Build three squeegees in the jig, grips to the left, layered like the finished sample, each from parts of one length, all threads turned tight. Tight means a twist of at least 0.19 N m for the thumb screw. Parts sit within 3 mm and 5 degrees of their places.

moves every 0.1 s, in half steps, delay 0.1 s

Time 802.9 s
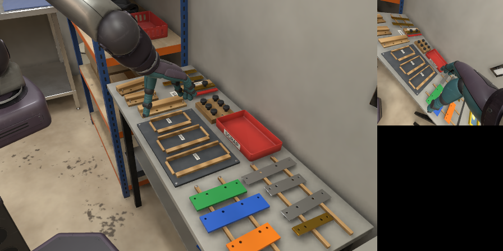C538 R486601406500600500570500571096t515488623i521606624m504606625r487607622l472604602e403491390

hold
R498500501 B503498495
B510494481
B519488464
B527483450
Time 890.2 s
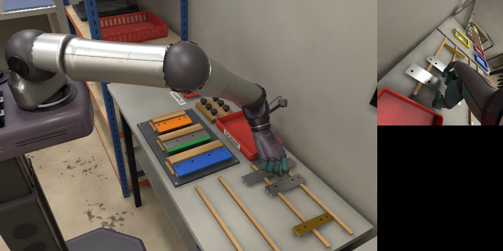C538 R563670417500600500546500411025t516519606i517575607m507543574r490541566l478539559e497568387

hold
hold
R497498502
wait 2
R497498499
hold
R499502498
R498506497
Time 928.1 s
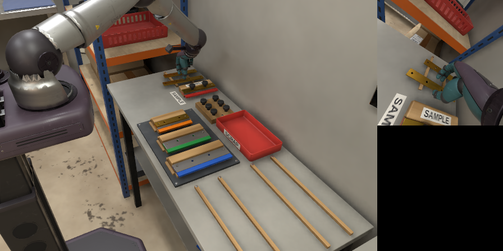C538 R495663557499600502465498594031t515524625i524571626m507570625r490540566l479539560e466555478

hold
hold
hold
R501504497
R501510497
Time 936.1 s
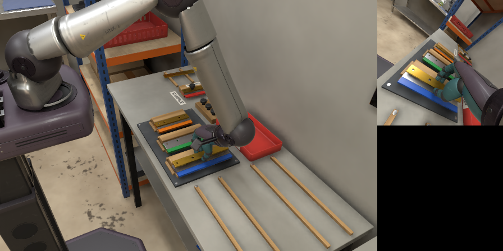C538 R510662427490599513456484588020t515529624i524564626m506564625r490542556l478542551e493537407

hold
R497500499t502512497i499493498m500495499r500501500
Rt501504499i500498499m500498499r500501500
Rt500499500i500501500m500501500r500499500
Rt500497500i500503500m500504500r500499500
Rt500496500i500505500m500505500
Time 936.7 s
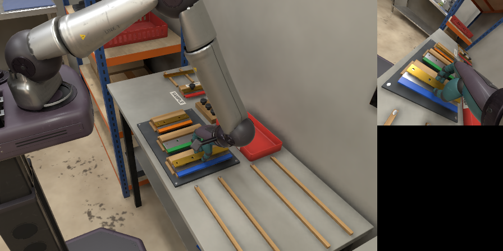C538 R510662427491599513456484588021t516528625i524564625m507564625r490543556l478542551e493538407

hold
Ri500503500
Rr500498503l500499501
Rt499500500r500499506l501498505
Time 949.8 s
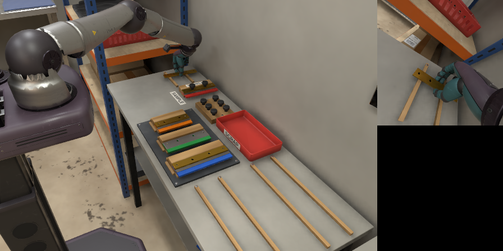C538 R490668574499600502463498593021t515528625i524563626m507564626r490540565l478539559e455576488

Rm500493497r500500497l501501498
Rt502516496r500500497l501500498
Rl500500498
Rr500500497l500500498
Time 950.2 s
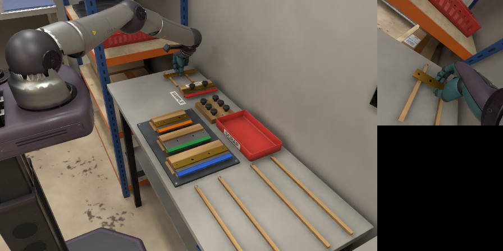C538 R490668574499600502463498593019t514529624i524563625m506564625r490540562l479540556e455576488

hold
Rr500501497l500501498
hold
hold
R500476493t503516496r499501498l500501498
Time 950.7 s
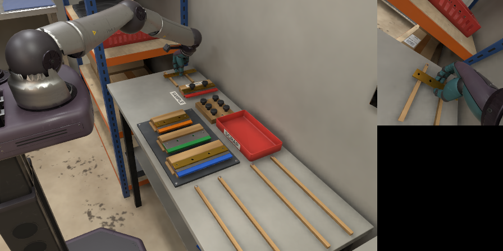C538 R490668574499600502463498593019t514529625i524563625m507564625r491541558l479541552e455576488

R501452483
R502434456e485404503
R503434424t503516495i498491498r500502499
R505452394503498501500
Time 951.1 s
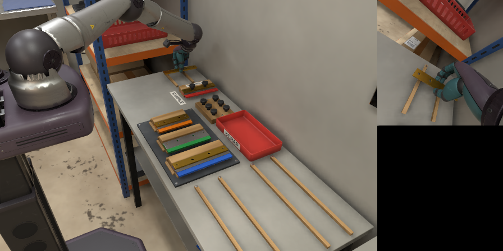C538 R491661570499600502463498593020t515529625i524563625m507564625r490542556l478542551e454567488

R504472378504498502500
R506490370e522420464
R505496368502498503500e525434462
R506500367502496503500e530446459
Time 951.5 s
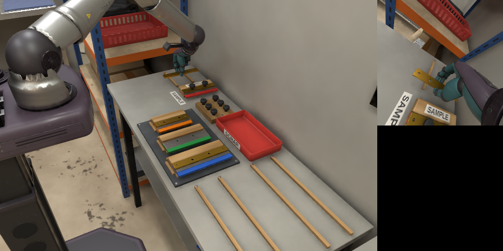C538 R492656549499600504463495593019t516529625i524564626m507564625r490543555l478542551e455547483

R506500367504496502500e534452457
R506500367504498502500e534458454
R508498369502498503500e534464454
R508498369502498503500e536472453
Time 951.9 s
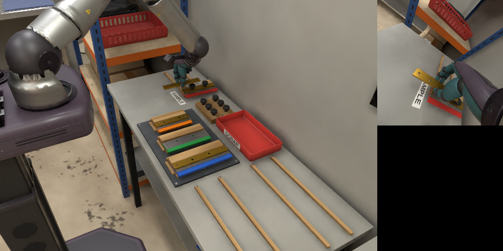C538 R493656526497600507461493592019t516529625i524564626m507564625r490543555l478542551e461538475

R508500369502496503500e537478454
R506500367504498502500t501516495m499494498e539482453
R508500369505498504500e539486453
R508498369
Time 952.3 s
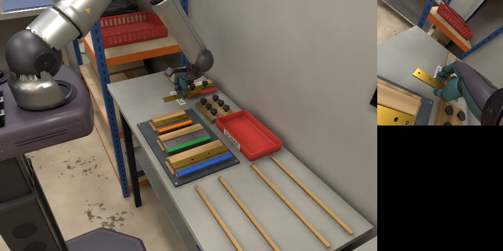C538 R494656503496599509460490591019t515529625i524564626m506564625r490543555l478542551e467532467

R508500369502498503500
R506498370502496503500
R508500369502496503500e539504451
R508500369504498502500e538508452
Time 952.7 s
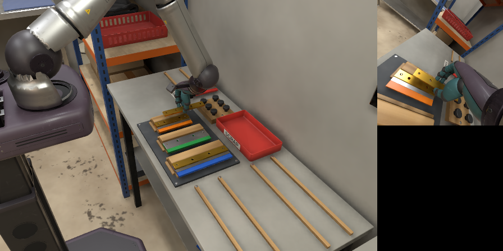C538 R496656480494599511459487590019t515530624i524564626m506564625r490543555l478542551e474530457

R505502372502498503500
R506506384502498503500
R504512400
R502522427
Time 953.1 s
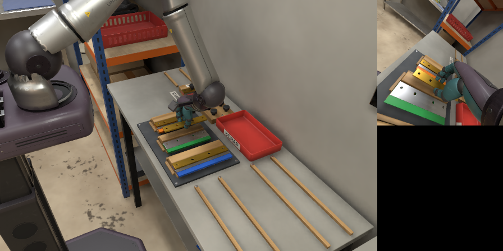C538 R497657459492599513458485590019t515530624i524564626m506564625r490543555l478542551e481532448

R500528452
R499520477e514524496
R499510491
hold
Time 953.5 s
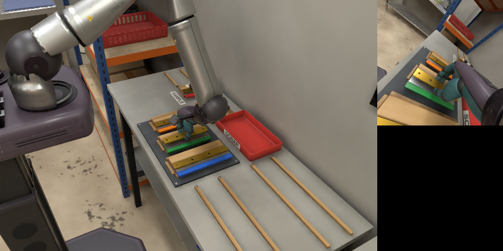C538 R497661451492599513458485589019t515530624i524564626m506564625r490543555l478542551e485536443

hold
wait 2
Rt501515496i498489497m500494498
hold
R498500501
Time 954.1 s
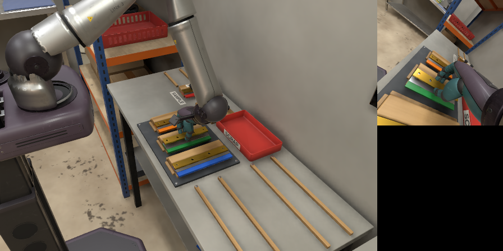C538 R497662451492599513458485589019t515529624i524564626m506564625r490543555l478542551e485536444

hold
hold
hold
R498500497502500503500
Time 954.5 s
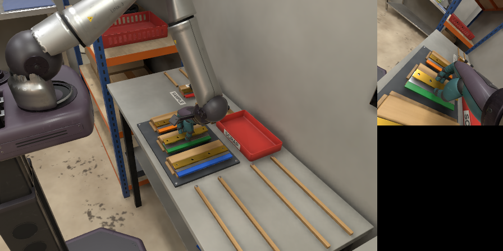C538 R497662451492599513458485589019t514529625i523563626m506564625r490543555l478542551e485537444

R499502496504498507500
R499504496504498507500
hold
R497502499
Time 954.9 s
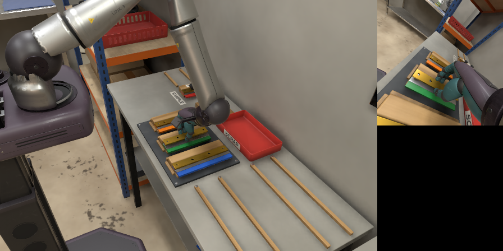C538 R497662451488598515458482589019t514529625i523563626m506564625r490543555l478542551e487538443

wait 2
R499500498
hold
Rt502512497i499493498m500496499
Rt501504499i500497499m500499500
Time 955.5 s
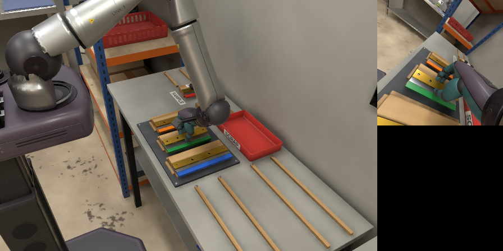C538 R497662451488598515458481589019t514529625i523563626m506564625r490543555l478542551e487539443

Rt500499500i500501500m500501500
Rt500497500i500503500m500503500
Rt500496500i500505500m500506500
Rt501496499i500507499m500507500r500498504l500498504
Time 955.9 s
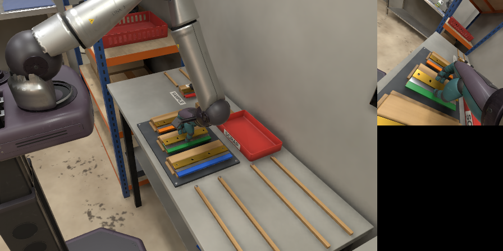C538 R497662451488598515458481589024t514527625i523565626m506565625r490543555l478542551e487539443

Ri500504499m500504500l500499503
Rt501499500m500501500r500498507l501498506
Rm500499500l501499503
Rt500501500r500500502l500500502
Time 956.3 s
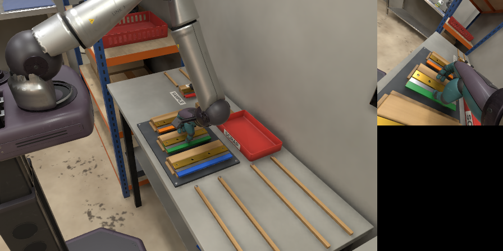C538 R497663451488598515458482589032t515523624i523570625m506570625r490541561l479540555e487539443

R499494498t500501500r500500502l500500502
R499480506r500500502
R500466512499500498500
R501464528490500492500r500500502l500500502
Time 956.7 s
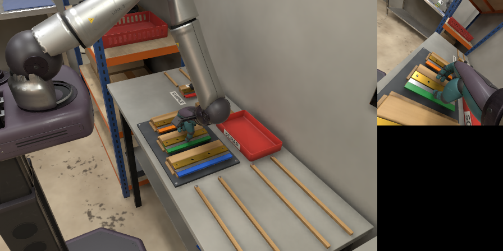C538 R497661451488598515458482589031t515524624i523570625m506570625r490541564l478539558e486538443

R502470539483500485500
R502480551479500483500e443458556
R502488551479502483500r500499501e448470555
R502494537
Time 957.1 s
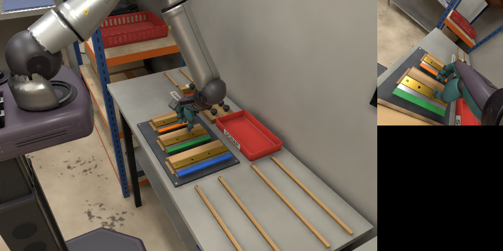C538 R498656458496600505457494590031t515524624i523570625m506570625r490541566l478539560e479530449

hold
R501498502499500498500
hold
R499500498
